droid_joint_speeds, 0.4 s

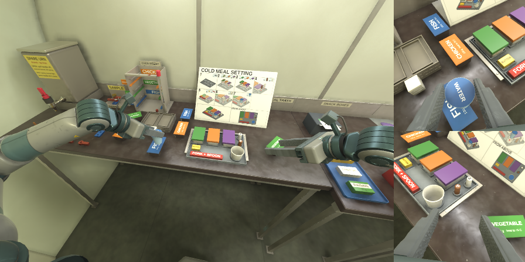R joints 79 71 -79 138 -116 52 33, 548 -218 134, 55 47 -70, 65 -76 0, 70. L joints 50 64 -43 138 -121 76 40, 561 263 126, 61 -29 -74, -43 -90 0, 50. Torso joints 691. Base. Camera 137 14 543, 74 12 -67, 17 -99 0

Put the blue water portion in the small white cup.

[0.01, 0.07, 0.01, 0.00, 0.08, -0.02, -0.09, 0.45, 0.26, -0.78, -0.29, -0.05, -0.27, 0.48, 0.20, 0.63, 0.000, 0.000, 0.000, 0.000]
